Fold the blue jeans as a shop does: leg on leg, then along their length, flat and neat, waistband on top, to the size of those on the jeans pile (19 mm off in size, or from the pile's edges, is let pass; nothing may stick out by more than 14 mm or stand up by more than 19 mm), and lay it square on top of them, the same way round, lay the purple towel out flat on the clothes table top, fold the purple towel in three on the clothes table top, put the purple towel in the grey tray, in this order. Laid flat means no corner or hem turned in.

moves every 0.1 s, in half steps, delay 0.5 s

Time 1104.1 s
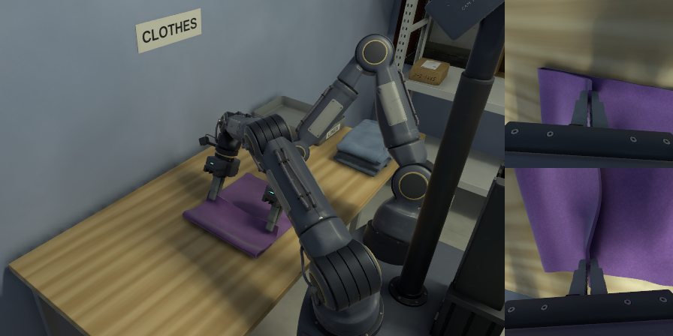C534 R521704484474591469557540571004e583590523 L479704518475592469557540572003e516621466

R505500502 L503498501500500500490
R507500505 L505498504
R507498505 L508498507
R506498504500500500508 L507500505502500499510
R504500503501500497500 L504500503502500499508
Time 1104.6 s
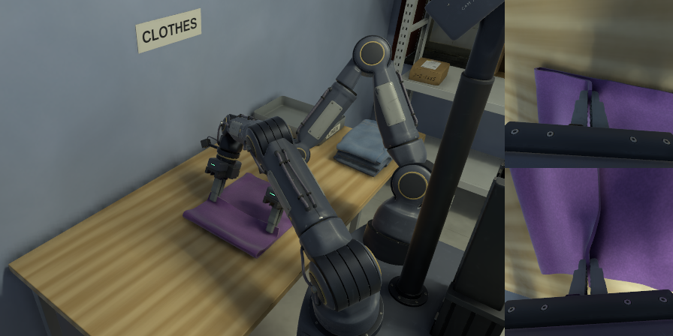C534 R521705485474591468557542571004e582591524 L480705518474591467557542571004e517623467

R501500502504500495516 L502498499503500496517
R503500501512500492500 L503500501511500490500
R506500504518498486511 L504500503520500485515
R505500506522500482500 L506498504522500482500
R505500506522500482508e474488455 L507498505522500482523
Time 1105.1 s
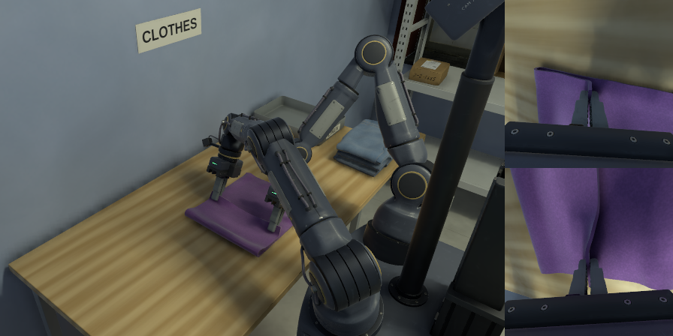C534 R523705486474591468557542571004e583591525 L481705520474591468557541571003e517624468

R507498505518500486500 L507498505518500486500
R506498508512500492508 L507498505512500492531
R507498505508500494500 L507498505508500494500
R507500505506500495508 L507500505508500494515
R507500505506500495500 L507500505506500495500
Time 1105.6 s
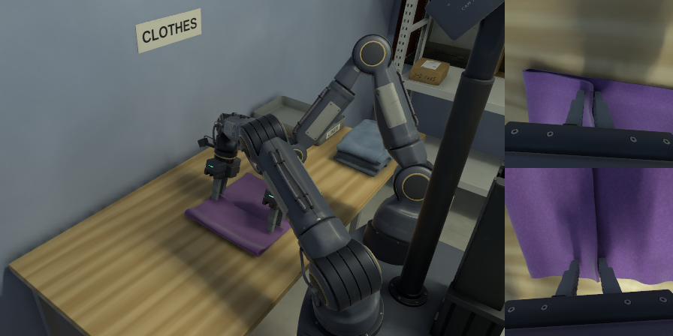C534 R524706488485597480561525576035e579588517 L482706521485597480561525576013e513620464

R507500505505500497500 L507498505504500495500
R505500506505500497500 L508498507
R505498506 L507498505504500498500
R504498503504500498500 L506500504505500497500
R504496500504500498500 L502496499505500497500
